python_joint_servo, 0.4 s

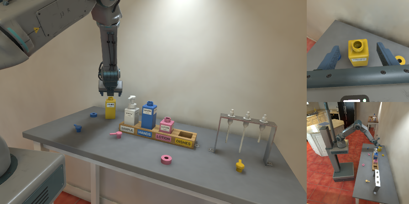R joints 30 47 26 103 142 17 5, 740 -47 146, 78 23 -58, 28 -96 0, 78. Torso joints 570. Base. Camera -173 -338 367, 96 7 -26, 9 -99 8
arm.servo_j([0.526, 0.825, 0.451, 1.789, 2.477, 0.297, 0.088])
arm.gripper.move(0.078)
torso.move(0.570)
base.move(0.000, 0.000, 0.000)

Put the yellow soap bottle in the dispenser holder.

arm.servo_j([0.447, 0.943, 0.397, 1.670, 2.497, 0.311, 0.075])
